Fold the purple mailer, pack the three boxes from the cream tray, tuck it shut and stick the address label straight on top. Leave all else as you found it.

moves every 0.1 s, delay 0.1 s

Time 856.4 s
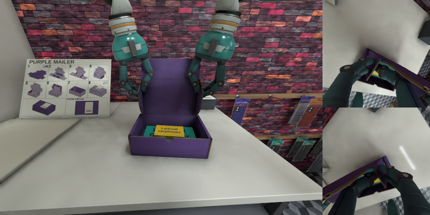C523 R529518332485596523586525455001t500499642i512512648m488523645e595476272 L484519336518596521590475535001t500501642i512488647m488477645e409466288

R495498499 L504498498500502499500m500503499
Rm500498500
Ri500482493 L504499499i500516493
R496499500 Lm500502500
Ri500482492 Li500517493
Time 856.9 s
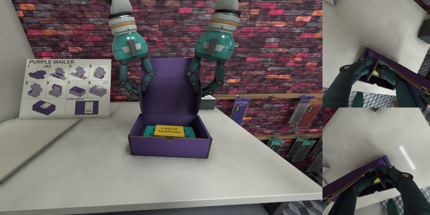C523 R528518332484596523586525455001t500499642i512513648m488522645e595476272 L485519336518596521590475535001t500501642i512487648m488478645e409466288

hold
R496499499501498501500 L503499499501501499500
R496500496505498502500 L502500495504502497500
R497502491509498504500i500481492m500499500 L502502490508503495500
R497503488511499505500 L502503487510504494500
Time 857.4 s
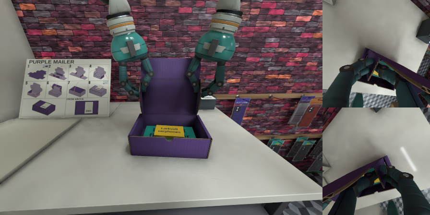C523 R528519330482594529586529457001t500499642i512513648m488522645e598477270 L484519335521594526590471532001t500501642i512487648m488478645e405466286

R497503488511498506500 L502504487511504493500t500493496
R497505488513495505500 L501505487512506493500m500501500
R498507487515492504500i500482493 L501507486514509494500i500516494
R498508486515490503500 L501508485515510495500i500516493
R497509487515489503500 L501509485515510495500
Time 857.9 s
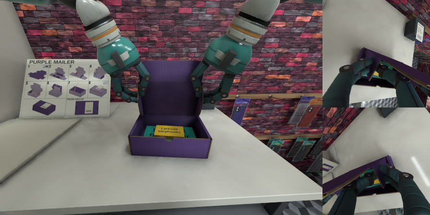C523 R528521324474583548586543474002t500499642i512513648m488522645e609483261 L484522329534583544589456513002t500502643i512487648m488478645e393471280

R497509489515489502500 L501509487514510497500m500503499
R497508491513490500500i500482493m500497499 L502509489512510498500
R497508493512490499500 L502508491511510499500
R497508494512490499500 L501509492512510499500
R498509494512490500500 L502509492512510499500
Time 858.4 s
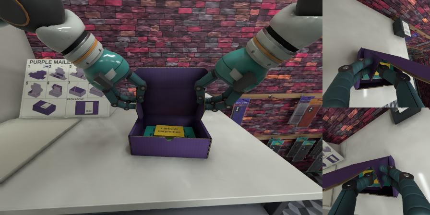C523 R528524320466571562589545498002t500498643i512514648m488519645e617488253 L483525324544570557588454489002t500503643i512486647m488481645e385476274

R498509494512490499500 L502509492512511499500
R498511493513489498500 L501511491513512500500
R498513493515488496500 L501513491515512502500e490513488
R498515492515487495500 L501514491516512503500e491517487
R498515492515487495500 L502514491515512503500e490534480
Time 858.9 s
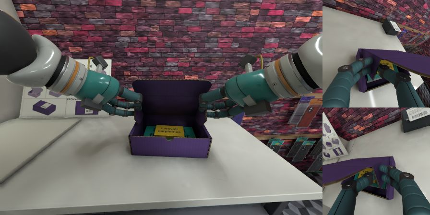C523 R529530316458557571590536524003t500497643i512515648m488519644e622494244 L481530320552556564585464462003t500503644i512485647m488481644e379484267

R496515494513491497500e503528480 L507513491513510501500e494560472
R496514495510495499500e496545475 L505512494511506499500e501578461
R493512495508496500500e487561468 L506510495509504498500e511582454
R494512496508497500500e476571458 L504509496509502498500e521579448
R498511497506499500500e477555463 L501508498506501499500e520556458
